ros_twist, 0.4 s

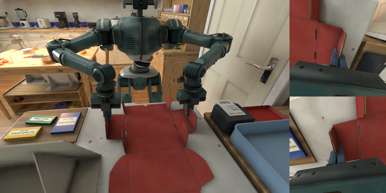R 523 -185 46, 0 -8 -100, -1 100 -8, 2. L 520 180 45, -1 9 -100, -1 100 9, 2. Base. Camera 981 -83 448, -83 10 -54, 12 99 1

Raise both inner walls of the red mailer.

right_twist: {linear: {x: 0.000, y: 0.002, z: 0.004}, angular: {x: -0.03, y: 0.00, z: 0.00}}
right_gripper: {position: 0.000}
left_twist: {linear: {x: 0.000, y: -0.002, z: 0.005}, angular: {x: 0.03, y: 0.00, z: 0.00}}
left_gripper: {position: 0.000}
cmd_vel: {linear: {x: 0.000, y: 0.000}, angular: {z: 0.000}}
